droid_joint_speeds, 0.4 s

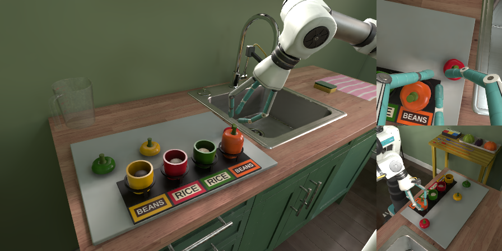R joints 98 55 -77 125 -100 88 -5, 490 -129 122, 42 10 -90, -22 -95 -21, 22, tips 0 -17 199, 16 9 200, -15 8 199. Torso joints 323. Camera 54 297 444, 73 -43 -53, -48 -88 6

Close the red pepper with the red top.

[-0.11, 0.08, -0.04, -0.04, -0.19, -0.12, 0.00, 0.87, 0.000, 0.000, 0.000, 0.000, 0.000, 0.000, 0.000, 0.000, 0.000, 0.000]
